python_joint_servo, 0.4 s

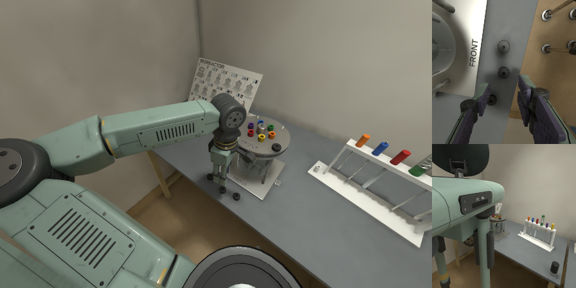R joints -92 107 78 133 69 87 54, 536 123 897, -1 0 -100, -99 11 1, 40. Torso joints 619. Base. Head 22 45. Camera 232 30 1352, 66 26 -70, 37 -93 0
arm.servo_j([-1.604, 1.870, 1.360, 2.324, 1.204, 1.517, 0.936])
arm.gripper.move(0.040)
torso.move(0.619)
base.move(0.000, 0.000, 0.000)
head.move(0.378, 0.778)

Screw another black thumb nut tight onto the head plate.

arm.servo_j([-1.593, 1.861, 1.475, 2.357, 1.295, 1.432, 0.714])
